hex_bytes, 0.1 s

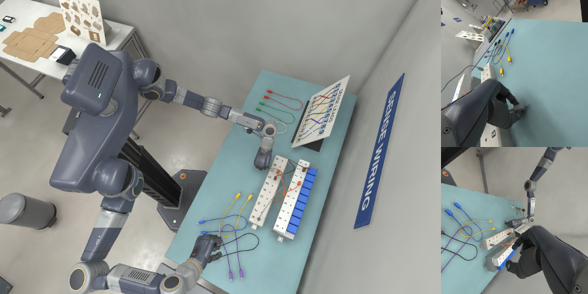R -116 915 52, 57 82 4, -7 0 100, 14, tips 15 26 124, 15 68 125, 6 43 74, -10 40 66, -22 39 59. L 75 1202 464, 12 99 -6, 48 0 88, 1, tips 14 -34 123, 17 -56 126, 6 -44 66, -9 -40 59, -21 -40 53. Base. Camera 1222, -11 89 44, 99 12 0

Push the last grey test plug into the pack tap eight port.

800800800800800800DA58008008008008008008008008008008008008008008007E48047698257C2817FF9800800800800800800800800800800800800800800800800800800
